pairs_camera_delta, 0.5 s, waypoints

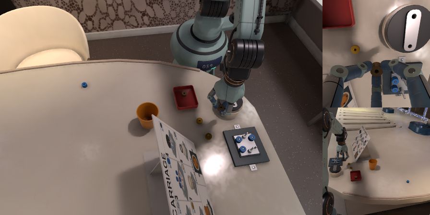R 216 -1 731, 0 54 84, 91 35 -22, 16, tips 0 -16 146, 15 8 146, -14 8 146. Base. Camera 723, 1 -54 -84

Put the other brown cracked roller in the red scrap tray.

position x=-107 y=-65 z=+85 rotation rx=+0.3 ry=-1.8 rz=-2.7 grip=-15 thumb thumb_x=+0 thumb_y=+8 thumb_z=-3 index index_x=-10 index_y=-5 index_z=-5 middle middle_x=+10 middle_y=-7 middle_z=-6 | base forward=+0 left=+0 turn_left=+0.0
